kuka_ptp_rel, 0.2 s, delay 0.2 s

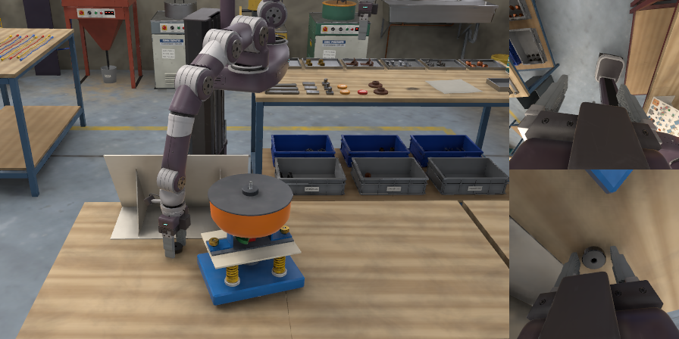R joints 105 93 10 56 0 21 -98, -54 -608 18, 0 0 -100, -13 -99 0, 58. L joints 18 11 12 106 0 51 -18, 399 300 481, 0 0 -100, 0 -100 0, 94. Torso joints 987. Base. Camera 443 -1801 914, -19 87 -45, 97 22 2

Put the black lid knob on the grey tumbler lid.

R: PTP_REL {A1 -0.17, A2 -1.65, A3 0.51, A4 1.43, A5 -0.06, A6 -0.25, A7 -0.27}
R: GRIP(30.5)
